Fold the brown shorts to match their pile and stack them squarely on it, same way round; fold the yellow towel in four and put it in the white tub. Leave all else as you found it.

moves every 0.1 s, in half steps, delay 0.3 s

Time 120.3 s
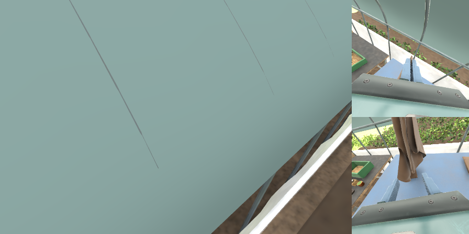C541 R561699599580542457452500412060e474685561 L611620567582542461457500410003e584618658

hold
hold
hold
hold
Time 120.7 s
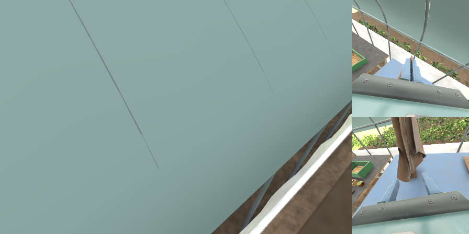C541 R561699599580542457452500412060e474685561 L611620567582542461457500410003e584618658

hold
hold
hold
hold
hold
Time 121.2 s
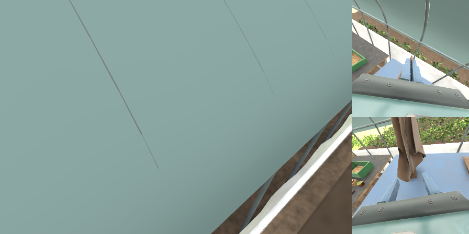C541 R561699599580542457452500412060e474685561 L611620567582542461457500410003e584618658

hold
hold
hold
hold
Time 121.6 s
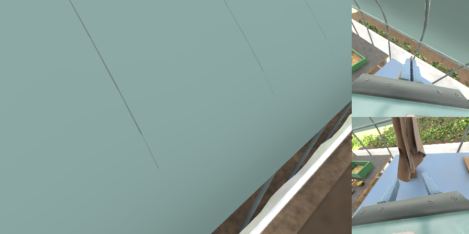C541 R561699599580542457452500412060e474685561 L611620567582542461457500410003e584618658

hold
hold
hold
R507498493500504498494
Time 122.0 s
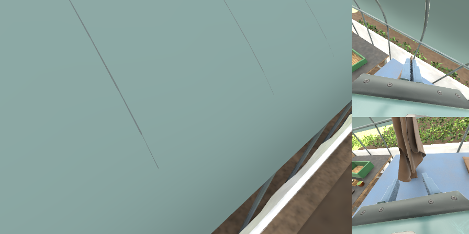C541 R561699599580542457452500412060e474685561 L611620567582542461457500410003e584618658

R516494482500508498500
R527488471498514498494e523490503
R534484464498518498500e531486504
R538484461498518498494e533490508
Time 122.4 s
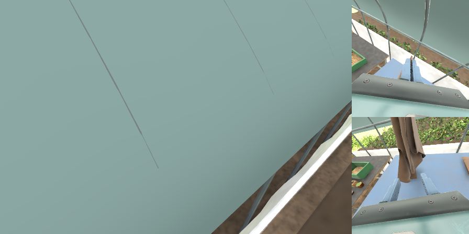C541 R562698597579542455450501413054e475685561 L611620567582542461457500410003e584618658

R537484459498518498500e531492508
R537482459498520496494e531488506
R536482462498520496500e531490508
R532484466498518498494
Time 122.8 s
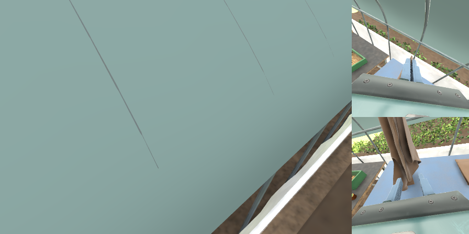C541 R570695589572540444439500421043e482682563 L611620567582542461457500410003e584618658

R527486471500514498500
R519490478500510498494
R514494482500508498500
hold
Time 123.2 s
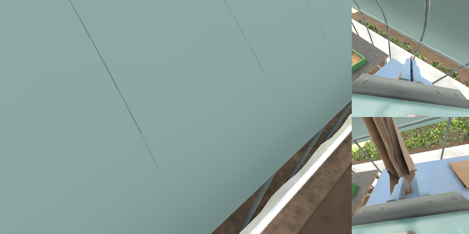C541 R577692581565538434429500430031e488681565 L611620567582542461457500410003e584618658

R502498498
hold
hold
hold
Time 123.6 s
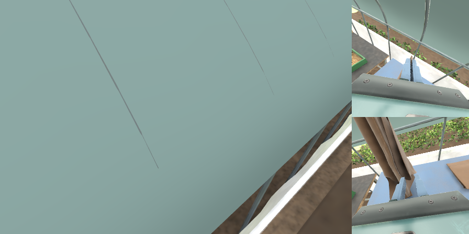C541 R579691579563537432427501432025e490680566 L611620567582542461457500410003e584618658

hold
R504504498
R507510495
R511516493
R513520488
R514520484
R516518484
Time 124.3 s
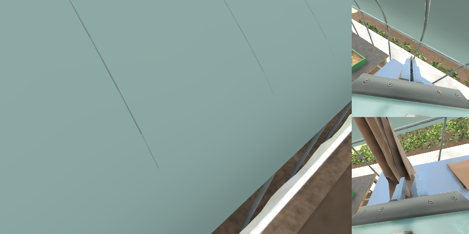C541 R580692578563537432427501432025e490681566 L611620567582542461457500410003e584618658

R516516484
R518514482e502496500
R518512482
R518510482
